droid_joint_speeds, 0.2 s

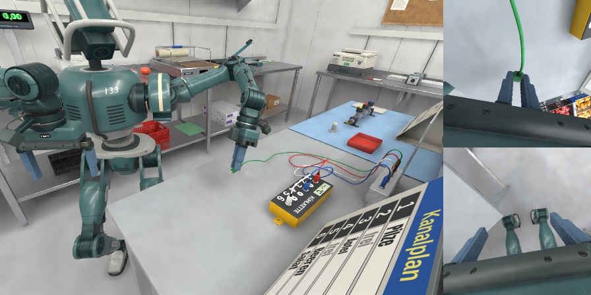R joints 109 13 -87 90 -71 97 -101, 416 8 144, 0 0 -100, 0 -100 0, 110. L joints 41 116 -45 116 122 -60 96, 344 444 83, 33 -25 -91, 94 11 31, 14. Torso joints 293. Base. Camera 889 270 465, -85 19 -49, 19 98 6

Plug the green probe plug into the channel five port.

[0.00, 0.00, 0.00, 0.00, 0.00, 0.00, 0.00, 0.00, -0.14, -0.11, 0.28, -0.09, -0.46, -0.15, -0.32, 1.00, 0.000, 0.000, 0.000, 0.00]
